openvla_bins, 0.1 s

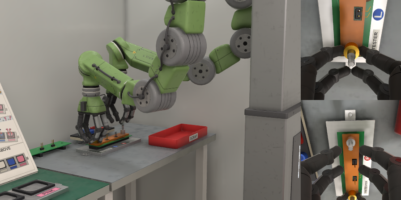R -113 70 1651, 0 99 15, 85 8 -52, 26, tips 18 -21 147, 18 21 147, -18 20 146, -18 -20 146. L -197 133 1524, 0 99 15, 85 8 -52, 19, tips 18 18 146, 18 -17 146, -18 -8 143, -18 9 143. Base. Camera 407, 0 -99 -15

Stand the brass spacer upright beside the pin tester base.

128 128 128 128 128 128 57 128 128 128 128 128 128 128 128 128 128 128 128 128 128 128 128 128 128 10 128 128 128 128 128 128 128 128 128 128 128 128 128 128 128
